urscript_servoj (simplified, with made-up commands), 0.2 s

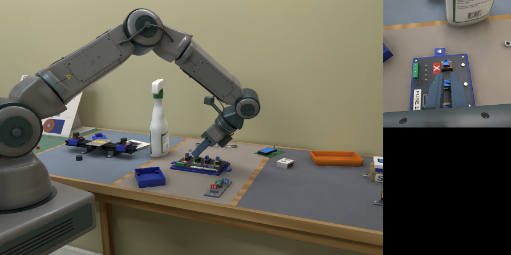R joints 17 54 -22 80 -133 -88 -154, 560 -154 43, -11 68 -72, 99 17 1, 10. Torso joints 408. Base. Camera -357 -737 382, 81 53 -23, 55 -84 -1
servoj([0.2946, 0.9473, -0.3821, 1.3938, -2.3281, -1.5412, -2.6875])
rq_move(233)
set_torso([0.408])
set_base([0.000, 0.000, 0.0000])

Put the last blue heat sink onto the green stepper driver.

servoj([0.2954, 0.9658, -0.3786, 1.3926, -2.3255, -1.5244, -2.6936])
rq_move(255)
set_base([0.000, 0.000, -0.0001])
